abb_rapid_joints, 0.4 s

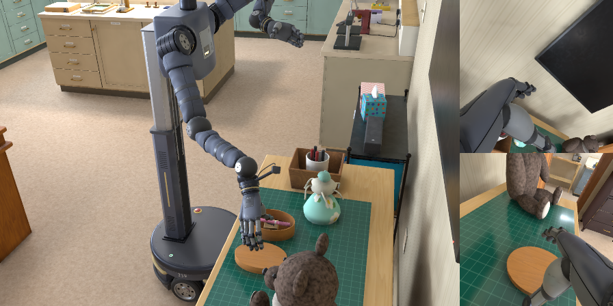R joints 25 26 32 56 -15 -50 66, 542 -690 941, 41 -4 -91, 0 -100 4, 96, tips 15 -30 112, 21 124 112, 4 124 113, -12 125 110, -29 120 89. L joints 125 31 -117 135 12 -57 -156, 473 -62 1388, 28 -95 -13, -95 -30 10, 96, tips 15 12 123, 21 -106 124, 4 -106 125, -13 -107 122, -28 -104 102. Torso joints 878. Camera 810 -1808 1909, -28 82 -50, 95 30 -4
T_ROB_R: MoveAbsJ [25.4,25.9,31.9,56.0,-15.0,-50.0,65.9], vmax, fine, tool0;
T_ROB_R: g_MoveTo 96.0;
T_ROB_R: Set_thumb [15.2,-29.8,111.5];
T_ROB_R: Set_index [21.1,123.8,112.2];
T_ROB_R: Set_middle [4.2,124.1,113.2];
T_ROB_R: Set_ring [-12.4,124.6,109.5];
T_ROB_R: Set_little [-29.2,120.5,88.9];
T_ROB_L: MoveAbsJ [124.5,30.5,-116.9,135.3,11.6,-56.9,-155.5], vmax, fine, tool0;
T_ROB_L: g_MoveTo 96.0;
T_ROB_L: Set_thumb [15.0,12.0,123.1];
T_ROB_L: Set_index [21.1,-105.6,124.2];
T_ROB_L: Set_middle [4.0,-106.2,125.3];
T_ROB_L: Set_ring [-12.6,-106.9,121.5];
T_ROB_L: Set_little [-28.1,-104.4,102.2];
Set_torso [877.8];

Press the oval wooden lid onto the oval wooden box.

T_ROB_R: MoveAbsJ [26.3,28.6,33.5,45.0,-13.8,-38.0,67.3], vmax, fine, tool0;
T_ROB_R: Set_thumb [15.2,-30.4,112.5];
T_ROB_R: Set_index [21.1,122.5,112.8];
T_ROB_R: Set_middle [3.9,124.2,114.0];
T_ROB_R: Set_ring [-12.1,124.7,110.1];
T_ROB_R: Set_little [-28.8,120.4,89.2];
T_ROB_L: MoveAbsJ [124.5,30.7,-117.0,135.3,11.5,-56.9,-155.5], vmax, fine, tool0;
